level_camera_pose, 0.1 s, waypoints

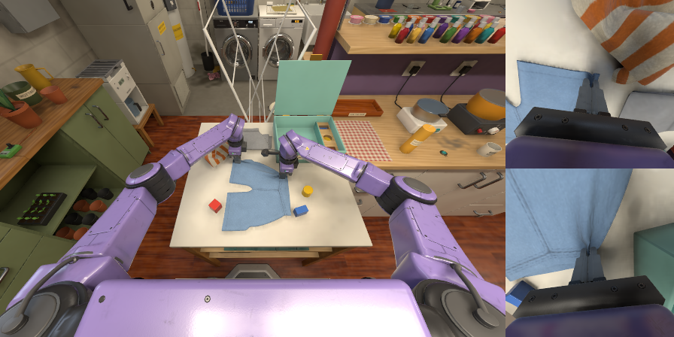R 132 635 408, 0 100 1, 7 -1 100, 5. L -72 636 495, 0 100 1, 7 -1 100, 4. Base. Head 0 55. Camera 651, 0 82 57, 100 0 0
R533659352500600501507499600005 L482659374500600501507499600004 B500500500 E500500

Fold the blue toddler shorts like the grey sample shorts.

R533655351500600508507492599000 L482650372500600500507500600002 E501500
